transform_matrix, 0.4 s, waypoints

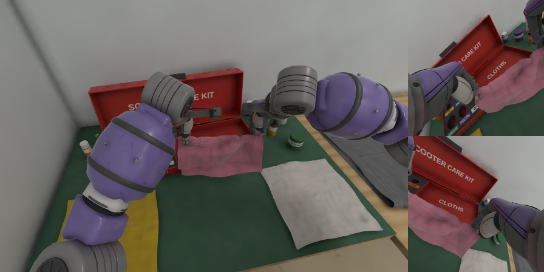R 598 -56 168, 0 0 -100, 97 -26 0, 0, tips 12 49 120, 20 51 124, 4 54 124, -12 49 122. L 637 134 169, 0 0 -100, -97 26 0, 0, tips 16 -39 123, 22 -50 126, 5 -53 126, -13 -47 122. Base. Camera 240 211 550, 70 -23 -68, -31 -95 0
right matrix: 0.261 0.965 -0.003 0.598 0.965 -0.261 -0.001 -0.056 -0.002 -0.002 -1.000 0.168; gripper: 0.000; thumb: 0.012 0.049 0.120; index: 0.020 0.051 0.124; middle: 0.004 0.054 0.124; ring: -0.012 0.049 0.122
left matrix: -0.260 -0.965 -0.002 0.637 -0.965 0.260 0.001 0.134 0.000 0.002 -1.000 0.169; gripper: 0.000; thumb: 0.016 -0.039 0.123; index: 0.022 -0.050 0.126; middle: 0.005 -0.053 0.126; ring: -0.013 -0.047 0.122
base: 0.000 0.000 0.000

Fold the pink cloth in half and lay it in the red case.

right matrix: 0.262 0.965 -0.004 0.600 0.965 -0.262 -0.002 -0.056 -0.003 -0.004 -1.000 0.167; thumb: 0.020 0.079 0.101; index: 0.020 0.031 0.113; middle: 0.005 0.042 0.119; ring: -0.012 0.050 0.122
left matrix: -0.260 -0.966 -0.003 0.639 -0.966 0.260 0.001 0.134 0.000 0.004 -1.000 0.167; thumb: 0.021 -0.077 0.101; index: 0.017 -0.022 0.110; middle: 0.005 -0.040 0.118; ring: -0.013 -0.046 0.122
